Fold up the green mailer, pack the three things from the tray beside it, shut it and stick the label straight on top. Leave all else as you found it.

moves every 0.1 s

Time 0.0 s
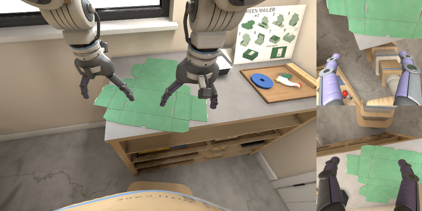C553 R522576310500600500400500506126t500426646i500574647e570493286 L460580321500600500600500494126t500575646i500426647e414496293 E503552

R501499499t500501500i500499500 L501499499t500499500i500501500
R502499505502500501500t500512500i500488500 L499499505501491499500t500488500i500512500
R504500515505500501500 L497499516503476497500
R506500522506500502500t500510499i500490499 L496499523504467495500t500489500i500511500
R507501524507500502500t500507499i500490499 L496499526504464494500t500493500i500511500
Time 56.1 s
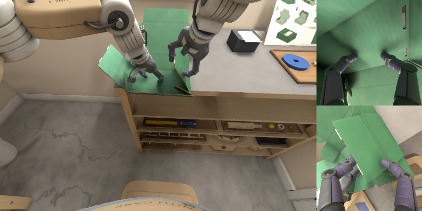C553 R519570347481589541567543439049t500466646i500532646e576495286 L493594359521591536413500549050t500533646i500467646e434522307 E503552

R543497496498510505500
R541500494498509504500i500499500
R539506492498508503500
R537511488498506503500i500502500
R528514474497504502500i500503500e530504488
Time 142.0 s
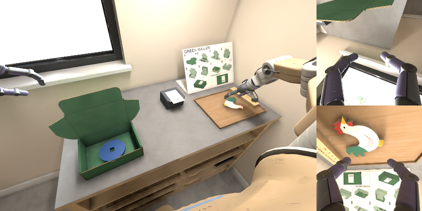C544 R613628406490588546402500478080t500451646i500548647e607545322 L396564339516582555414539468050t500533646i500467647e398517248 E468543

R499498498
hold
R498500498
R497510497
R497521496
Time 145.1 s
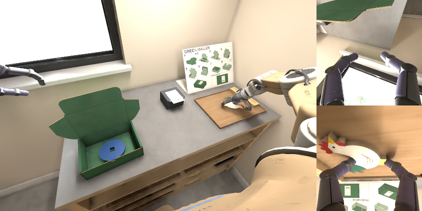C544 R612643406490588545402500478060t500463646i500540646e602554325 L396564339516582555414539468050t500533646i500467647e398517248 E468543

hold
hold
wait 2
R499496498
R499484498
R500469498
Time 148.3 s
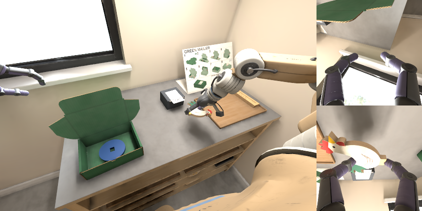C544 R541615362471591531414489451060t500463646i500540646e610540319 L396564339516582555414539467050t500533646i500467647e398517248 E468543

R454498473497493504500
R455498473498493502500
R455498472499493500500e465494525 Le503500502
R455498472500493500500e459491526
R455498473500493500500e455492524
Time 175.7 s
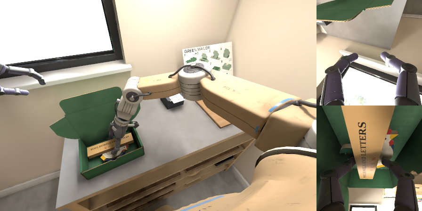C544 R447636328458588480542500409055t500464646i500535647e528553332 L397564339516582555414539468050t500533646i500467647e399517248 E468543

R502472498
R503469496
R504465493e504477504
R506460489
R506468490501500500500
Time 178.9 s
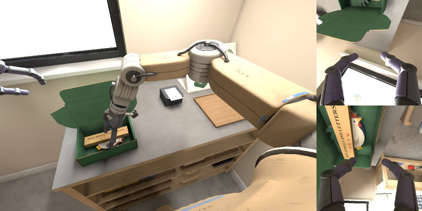C544 R449615324458588481542500409055t500464646i500535647e533540335 L397564339516582555414539468050t500533646i500467647e399517248 E468543

R508490508491513499500t500507499i500490498 L521518490503515505500t500496499i500505499
R508489509489515498500t500503499i500495499 L524522489504518506500t500488497i500518495
R508489509489515498500t500499500i500501500 L525522490504518505500t500495500i500505500
R509490510489516498500t500498501i500504501 L525523490504519505500t500497501
R509489510489516499500 L525523491504519506500t500502501i500498502
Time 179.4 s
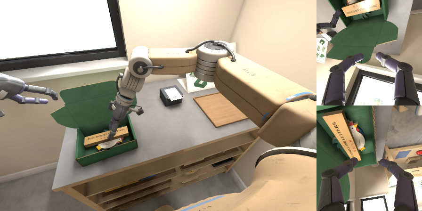C544 R453610330454586476517482403048t500467646i500532646e539541337 L408575335525580554405531498027t500523646i500479646e389526243 E468543

R509489510490515499500 L524522491504518506500t500491497i500515495
R509490509490515499500 L524522490503518505500t500499500i500501500
R509490509489515499500 L523522490503518505500t500494499i500508498
R509489509489515498500 L524522491504518505500t500503502i500493503
R508489509490515498500 L523522491504518505500
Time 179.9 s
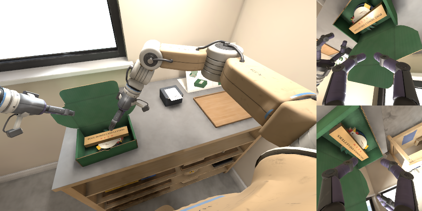C544 R457605335449582473489463408049t500467646i500533647e545542339 L421588330534580550407520531017t500518645i500485645e386534242 E468543

R508489509490515499500 L523523490504518506500
R509490509489515499500 L524522491504518506500
R509489509489515498500 L524521491503518505500
R508489508490515498500 L523521491503518505500
R508490508490515499500 L523522491504518505500
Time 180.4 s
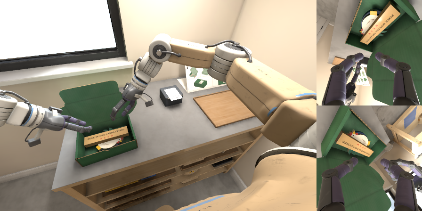C544 R461599341444578473464448423049t500467646i500533647e551543340 L433600326541581542421508561025t500521646i500480647e388539244 E468543

R508490508489515499500 L524523490504518506500
R508489509489515499500 L523521491504518506500
R508489509490515498500 L523521491504518505500
R508489508490515498500 L522522491504517505500
R508489508489515499500 L523522491504517506500
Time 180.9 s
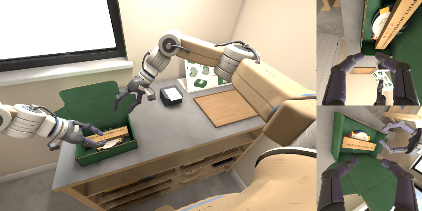C544 R465594346439575475443436448049t500467646i500533647e557544340 L446613322545583534446495584025t500521646i500479647e392544248 E468543

R508490508489515499500 L521521492503516506500
R508489508490515498500 L514523495500511507500e519503513
R508489508490515498500 L505525498498504509500e521501515
R507489508490515499500 L500526500497500510500
R507489508490515499500 L500524501496499510500
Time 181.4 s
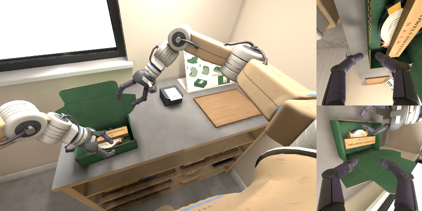C544 R469589352434572478431430480049t500467646i500533647e562544340 L451627320538589526461490592025t500521646i500479647e402546255 E468543

R507489508489515498500 L500514500
R507489508489515498500
R507489507490515499500
R507489507490515499500
R507490508490515499500
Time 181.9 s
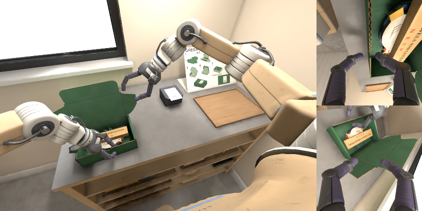C544 R472584357430570483428432514049t500467646i500533647e566544340 L451631321533591524461490592025t500521646i500479647e405547257 E468543

R507490508490514498500
R505493504494509499500
hold
hold
hold
hold
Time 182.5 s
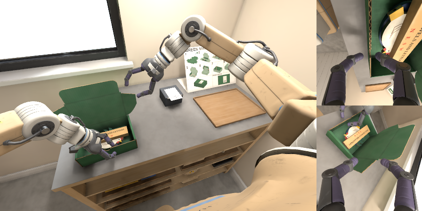C544 R474582360429569486430435530049t500467646i500533647e567544340 L451631321533591524461490592025t500521646i500479647e405547257 E468543

R499498497
L499499498
R499498497
L499499498
R499498498
hold
R499498499500500499500 Lt500495500i500505500
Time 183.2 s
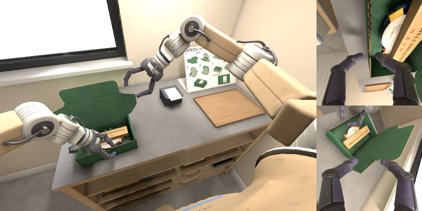C544 R474581360429569486430435529049t500467646i500533647e567544340 L451631321533591524461490592025t500521646i500480647e405547257 E468543

R494497508500504496500e486486500
R488497517501508492500e474476502 L499499499t500495500i500506500
R484496522502510491500e466474500 L499499499t500495500i500506500
R482496520502510491500e463476498 Lt500495500i500506500
R475496506502507494500e464483496 Lt500495500i500506500
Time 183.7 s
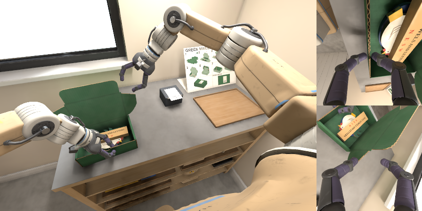C544 R467581370438578496427443538049t500467646i500533647e555534340 L451631321533591524461490592008t500512646i500488647e405548257 E468543

R466497491e465491495 Lt500495500i500506500
R461498483e463495493 Lt500495500i500506500
R462499483500499501500 Lt500495500i500505500
R477501487504495505500 Lt500492496i500514493
R493502492507490509500 Lt500483490i500526484
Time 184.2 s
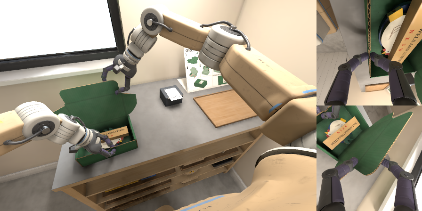C544 R451581364436576497427440533049t500467646i500533647e542532338 L451631321533591524461490592000t500508646i500493647e406547257 E468543

R504503495509488511500 Lt500476484i500536474
R505503496509487511500 Li500534476
R503503496509487511500 Lt500476486i500534477
R502503495509487511500
R502503495510487511500
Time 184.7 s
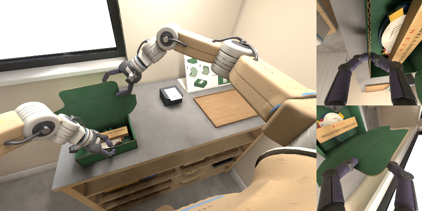C544 R452583362423563492436423505050t500467646i500533647e553541340 L451631321533591524461490592000t500507645i500494646e406548257 E468543

R502502495510488511500
R502503495511489510500
R502503493512490509500t500499500i500499500
R503502492514492507500
R503502492517493507500
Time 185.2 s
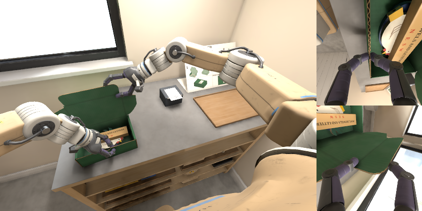C544 R453584360415552490451416477051t500468646i500535647e561548340 L451631321533591524461490592000t500507645i500494646e406548257 E468543

R503503492517493506500t500498500i500497499
R502504493518493506500i500496499
R502505493518493505500t500497500i500495499
R502506493518493504500t500496501
R502508493518493504500t500495501i500494499
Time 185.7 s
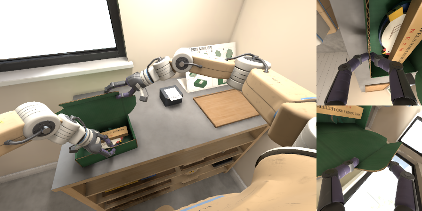C544 R454586357412547495463424446050t500470645i500536647e567552339 L451631321533591524461490592000t500507645i500494646e406548257 E468543

R502510494519493504500t500494502
R502513495519494503500i500493499
R502517495518496503500t500493501
R502523497513499503500t500493501i500492499
R501528499507502504500
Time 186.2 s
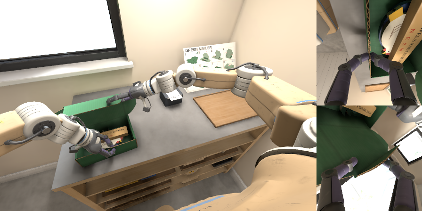C544 R454594355409540502472440425053t500466646i500536647e572557338 L451631321533591524461490592000t500507645i500494646e406548258 E468543

R500528501499506505500t500498500i500494499
R499525503492509505500t500505499i500492498
R499516502493507503500t500507499i500490498
R501505500
R508491498503498497500t500497500i500497500
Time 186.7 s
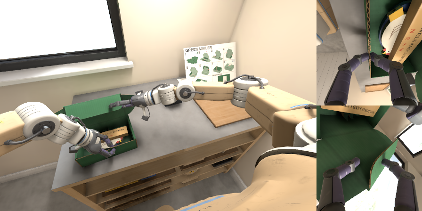C544 R454601356407535507470434432046t500472645i500534646e573566335 L451632321533591524461490592000t500507645i500494646e406548257 E468543

R517481497506494495500
R524480499501493494500t500495501
R529484504495495493500i500497500
R531487507491497493500i500496500
R530488507490498494500e512481500
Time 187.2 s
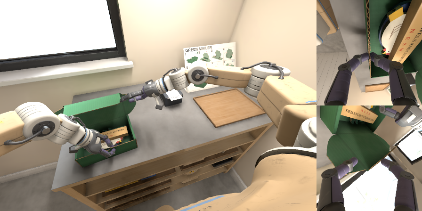C544 R469594358411545497469434432050t500466646i500533647e581556335 L451631321533591524461490592000t500507645i500494646e405548257 E468543

R518492503
R506496500498499499500i500500499
Ri500501500
hold
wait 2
R500498499
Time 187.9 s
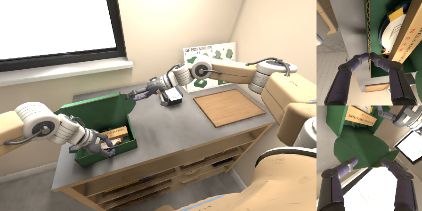C544 R472593358412546494468432434050t500466646i500533647e583553335 L451631321533591524461490592000t500507645i500494646e405548257 E468543

L500497498
hold
hold
hold
R508492507506496499500t500505500i500495500 Lt500487494i500519491
R516485517512492498500 L499497498t500499500i500501500
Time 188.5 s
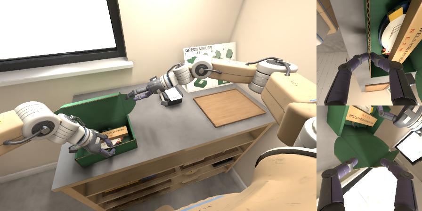C544 R473592360412547494469434431048t500467646i500532647e584552335 L451631321533591524461490592000t500507646i500494646e405547257 E468543

R516485522514491496500t500506500i500495500 L497489496t500502500i500498500
R511491521514492495500t500504499i500495499 L494480494t500504499i500496499
R502499522515493496500t500510497i500486496 L492475493t500510499i500490499
R496506522514493497500t500504499i500495499 L489475493t500517500i500480499
R496506515509496498500t500498501i500502501 L475473498502494498500i500484500
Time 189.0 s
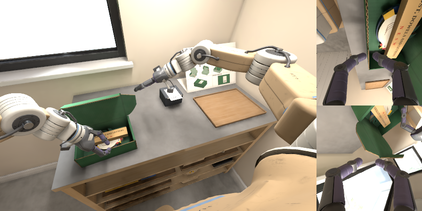C544 R477590373416554494478456413025t500478644i500520644e578546338 L447622319533591524461490592019t500519646i500483646e400542255 E468543

R498501505504499499500 L460471503504488496500t500508500i500490500
Rt500497501 L453469505505485495500t500502500i500497500
L453470505505486495500
L454470507505486495500
L454470509506485495500
